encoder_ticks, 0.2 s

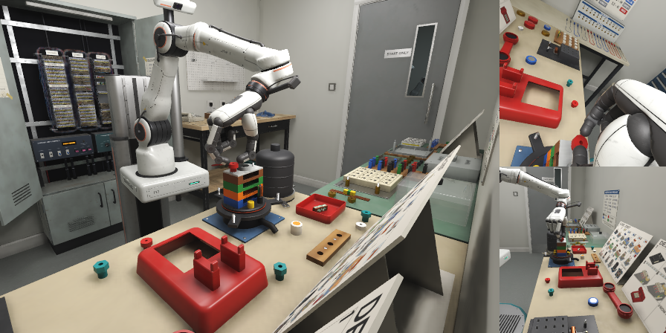R joints -17 19 90 -71 109 93, 598 11 174, 7 -6 -100, -22 -97 5, 8, tips 24 44 155, 25 85 158, 9 64 89, -14 61 80, -31 60 72. Torso joints 465. Base. Camera 1123 -361 361, -74 61 -29, 63 77 1
1855,2266,3076,1242,3286,3104,8,24,44,155,25,85,158,9,64,89,-14,61,80,-31,60,72,465,0,0,2048

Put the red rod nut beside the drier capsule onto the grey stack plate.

1878,2362,2941,1201,3503,3125,0,27,65,145,29,64,147,9,64,89,-15,61,80,-31,60,73,465,0,0,2048
